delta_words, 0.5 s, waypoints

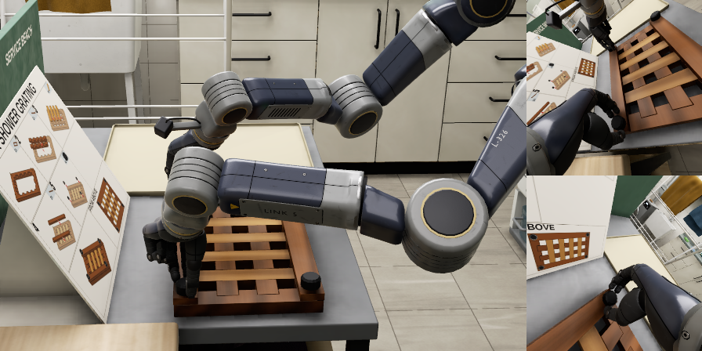R -127 614 1303, 0 100 0, -56 0 83, 33, tips 14 23 124, 24 71 125, 6 71 125, -10 41 58, -22 41 52. L -101 613 1000, 0 100 0, 36 0 -93, 33, tips 16 -23 125, 24 -71 125, 6 -70 125, -10 -41 57, -22 -41 52. Base. Camera 1545, 1 41 91, 100 -2 0

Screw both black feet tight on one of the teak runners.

R right 2 ccw 53 tipright 1 open 2t501499500i500501500m500502500r499500506l501498504 L right 0 ccw 51 open 3t500501500i500499500m500498500r500500506l501502507 B500500500
